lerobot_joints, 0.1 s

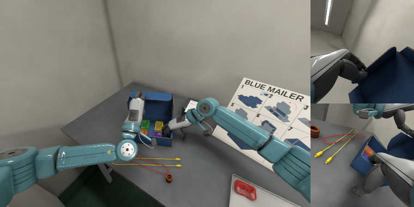R joints 64 29 -57 83 79 -68 -40, 541 -95 817, 1 -1 -100, 19 98 -1, 73, tips 15 3 124, 21 90 125, 4 91 125. L joints 67 28 -90 102 -62 -75 108, 611 51 998, 97 -13 -20, -19 2 -98, 0, tips 14 -42 123, 21 -55 126, 4 -56 126. Torso joints 246. Base. Head 0 38. Camera 176 0 1312, 78 0 -62, 0 -100 0
{"right_j1.pos": 63.8, "right_j2.pos": 29.4, "right_j3.pos": -57.3, "right_j4.pos": 83.0, "right_j5.pos": 79.3, "right_j6.pos": -67.6, "right_j7.pos": -40.1, "right_grip.pos": 76, "right_thumb_x.pos": 15.1, "right_thumb_y.pos": 2.8, "right_thumb_z.pos": 124.3, "right_index_x.pos": 21.1, "right_index_y.pos": 90.4, "right_index_z.pos": 125.0, "right_middle_x.pos": 4.2, "right_middle_y.pos": 91.2, "right_middle_z.pos": 125.0, "left_j1.pos": 66.9, "left_j2.pos": 27.5, "left_j3.pos": -89.8, "left_j4.pos": 101.7, "left_j5.pos": -61.7, "left_j6.pos": -75.2, "left_j7.pos": 107.6, "left_grip.pos": 0, "left_thumb_x.pos": 14.5, "left_thumb_y.pos": -41.6, "left_thumb_z.pos": 123.3, "left_index_x.pos": 21.2, "left_index_y.pos": -54.8, "left_index_z.pos": 125.6, "left_middle_x.pos": 3.8, "left_middle_y.pos": -55.6, "left_middle_z.pos": 126.2, "t1.pos": 245.6, "forward.pos": 0.0, "left.pos": 0.0, "turn_left.pos": 0.0, "pan.pos": 0.0, "tilt.pos": 38.5}

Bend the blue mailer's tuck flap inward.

{"right_j1.pos": 64.1, "right_j2.pos": 27.8, "right_j3.pos": -59.3, "right_j4.pos": 80.2, "right_j5.pos": 77.6, "right_j6.pos": -68.9, "right_j7.pos": -39.7, "right_grip.pos": 83, "right_thumb_x.pos": 15.2, "right_thumb_y.pos": 3.2, "right_thumb_z.pos": 124.3, "right_index_x.pos": 21.1, "right_index_y.pos": 90.4, "right_index_z.pos": 125.6, "right_middle_x.pos": 2.2, "right_middle_y.pos": 104.3, "right_middle_z.pos": 127.1, "left_j1.pos": 67.0, "left_j2.pos": 27.1, "left_j3.pos": -89.7, "left_j4.pos": 100.8, "left_j5.pos": -61.1, "left_j6.pos": -74.8, "left_j7.pos": 107.6, "left_grip.pos": 0, "left_thumb_x.pos": 14.5, "left_thumb_y.pos": -40.5, "left_thumb_z.pos": 123.3, "left_index_x.pos": 21.3, "left_index_y.pos": -56.0, "left_index_z.pos": 125.7, "left_middle_x.pos": 3.7, "left_middle_y.pos": -56.8, "left_middle_z.pos": 126.4, "t1.pos": 244.4, "forward.pos": -0.1, "left.pos": 0.0, "turn_left.pos": 0.0, "pan.pos": 0.0, "tilt.pos": 38.5}
